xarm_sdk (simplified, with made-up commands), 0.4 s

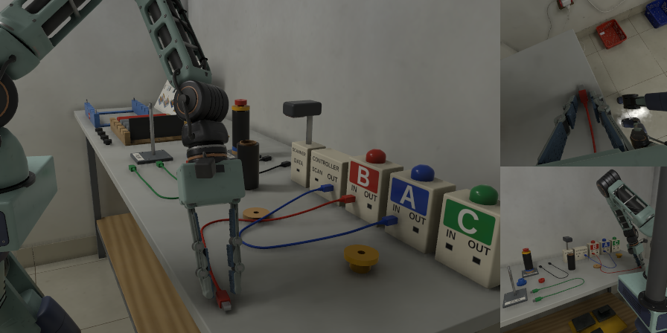R 400 -172 881, 5 -41 -91, -99 -12 0, 30. Base. Camera 330 -764 1244, 18 94 -29, 98 -19 0
arm.set_servo_cartesian([399.7, -172.5, 880.5, 179.7, -24.3, -82.8])
arm.set_gripper_position(185)
base.move(0.0, 0.0, 0.0)

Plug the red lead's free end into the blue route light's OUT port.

arm.set_servo_cartesian([399.8, -171.5, 871.6, 179.9, -24.3, -82.9])
arm.set_gripper_position(124)
